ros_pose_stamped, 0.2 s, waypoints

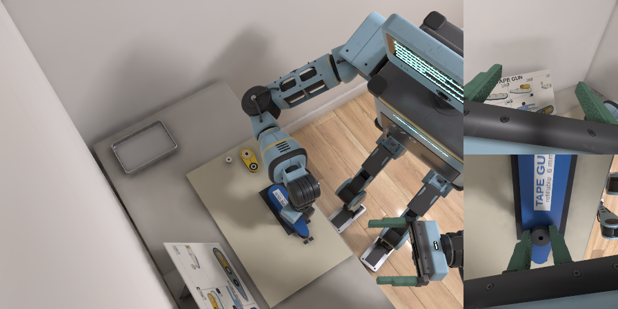R 437 -126 53, -1 0 -100, -100 -7 1, 26. L 515 118 480, 72 -69 -7, -69 -71 -11, 110. Base. Camera 911 126 1444, -31 -34 -89, -73 69 -2
right_pose: {position: {x: 0.4369, y: -0.1257, z: 0.0529}, orientation: {x: 0.730, y: -0.683, z: -0.002, w: 0.005}}
right_gripper: {position: 0.0259}
left_pose: {position: {x: 0.5151, y: 0.1181, z: 0.4799}, orientation: {x: 0.663, y: -0.309, z: 0.646, w: 0.221}}
left_gripper: {position: 0.1100}
base: {forward: 0.0000, left: 0.0000, turn_left: 0.000}

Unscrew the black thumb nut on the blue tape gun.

right_pose: {position: {x: 0.4369, y: -0.1257, z: 0.0529}, orientation: {x: 0.765, y: -0.644, z: -0.002, w: 0.005}}
right_gripper: {position: 0.0011}
left_pose: {position: {x: 0.5153, y: 0.1183, z: 0.4800}, orientation: {x: 0.663, y: -0.309, z: 0.646, w: 0.221}}
base: {forward: -0.0003, left: 0.0000, turn_left: 0.000}
